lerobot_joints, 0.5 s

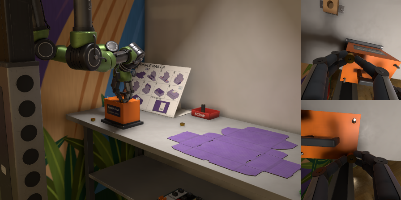R joints -16 -9 104 39 -89 99, 383 -62 945, 0 -1 -100, 15 -99 1, 14, tips 0 -16 144, 12 15 146, -12 16 146. L joints -14 0 94 37 -80 109, 465 61 943, 0 1 -100, 12 -99 -1, 14, tips 0 15 144, 12 -16 146, -12 -16 146. Torso joints 813. Base. Camera -584 -1236 1285, 68 70 -22, 72 -70 1
{"right_j1.pos": -16.2, "right_j2.pos": -8.7, "right_j3.pos": 103.5, "right_j4.pos": 39.2, "right_j5.pos": -89.2, "right_j6.pos": 98.8, "right_grip.pos": 11, "right_thumb_x.pos": 0.0, "right_thumb_y.pos": -16.3, "right_thumb_z.pos": 144.3, "right_index_x.pos": 11.5, "right_index_y.pos": 14.5, "right_index_z.pos": 145.8, "right_middle_x.pos": -11.5, "right_middle_y.pos": 15.5, "right_middle_z.pos": 145.9, "left_j1.pos": -14.0, "left_j2.pos": 0.4, "left_j3.pos": 93.9, "left_j4.pos": 36.8, "left_j5.pos": -80.2, "left_j6.pos": 108.7, "left_grip.pos": 11, "left_thumb_x.pos": 0.0, "left_thumb_y.pos": 15.4, "left_thumb_z.pos": 144.3, "left_index_x.pos": 11.5, "left_index_y.pos": -16.4, "left_index_z.pos": 145.7, "left_middle_x.pos": -11.5, "left_middle_y.pos": -15.8, "left_middle_z.pos": 145.5, "t1.pos": 812.9, "forward.pos": 0.0, "left.pos": 0.0, "turn_left.pos": 0.0}

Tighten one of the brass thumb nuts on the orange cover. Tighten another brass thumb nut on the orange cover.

{"right_j1.pos": -19.6, "right_j2.pos": -14.9, "right_j3.pos": 109.0, "right_j4.pos": 28.8, "right_j5.pos": -65.0, "right_j6.pos": 131.7, "right_grip.pos": 12, "right_thumb_x.pos": 0.0, "right_thumb_y.pos": -17.5, "right_thumb_z.pos": 144.4, "right_index_x.pos": 11.5, "right_index_y.pos": 15.7, "right_index_z.pos": 145.9, "right_middle_x.pos": -11.5, "right_middle_y.pos": 16.8, "right_middle_z.pos": 146.1, "left_j1.pos": -13.4, "left_j2.pos": 7.3, "left_j3.pos": 85.9, "left_j4.pos": 39.1, "left_j5.pos": -102.9, "left_j6.pos": 79.2, "left_grip.pos": 12, "left_thumb_x.pos": 0.0, "left_thumb_y.pos": 16.3, "left_thumb_z.pos": 144.3, "left_index_x.pos": 11.5, "left_index_y.pos": -17.3, "left_index_z.pos": 146.1, "left_middle_x.pos": -11.5, "left_middle_y.pos": -17.0, "left_middle_z.pos": 145.8, "t1.pos": 812.9, "forward.pos": 0.0, "left.pos": 0.0, "turn_left.pos": 0.0}
